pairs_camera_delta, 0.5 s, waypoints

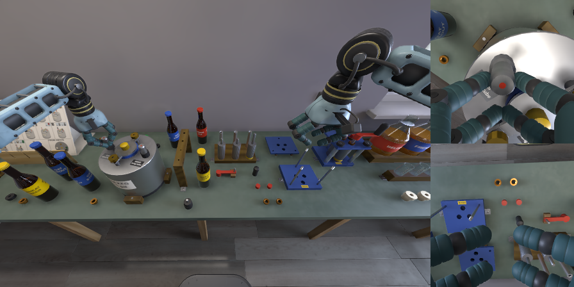R 260 -4 424, 0 71 71, -100 -2 1, 16, tips 18 -16 109, 19 17 109, -19 16 109, -19 -16 109. L -413 -7 578, 0 70 71, 75 -47 47, 18, tips 19 17 131, 19 -17 131, -19 -6 128, -19 6 128. Base. Head 0 45. Camera 1370, 0 -70 -71

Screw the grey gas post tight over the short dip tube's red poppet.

R: position x=+0 y=+0 z=+0 grip=+1 thumb thumb_x=+0 thumb_y=+0 thumb_z=+0 index index_x=+0 index_y=+0 index_z=+0 middle middle_x=+0 middle_y=+0 middle_z=+0 ring ring_x=+0 ring_y=+0 ring_z=-1 | L: position x=-21 y=+2 z=-2 rotation rx=-0.2 ry=+49.2 rz=+49.4 grip=-15 thumb thumb_x=+0 thumb_y=-11 thumb_z=-4 index index_x=+0 index_y=+17 index_z=-7 middle middle_x=+0 middle_y=+6 middle_z=-3 ring ring_x=+0 ring_y=-6 ring_z=-3 | base forward=+0 left=+0 turn_left=+0.0
